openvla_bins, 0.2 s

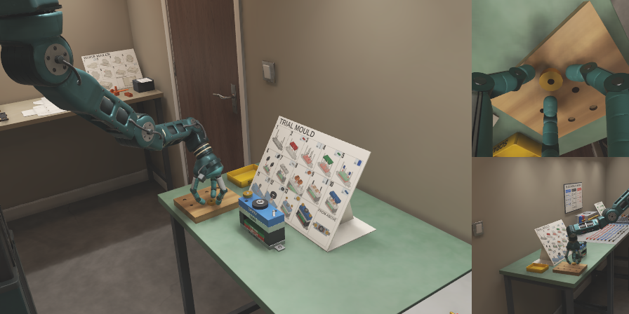R -82 138 1462, 7 92 40, -78 -20 60, 42, tips 0 -29 152, 25 15 152, -26 15 152. Base. Camera 746, -7 -92 -39

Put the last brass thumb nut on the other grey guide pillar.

128 133 130 128 128 128 72 128 128 128 128 128 128 128 128 128 128 128 128
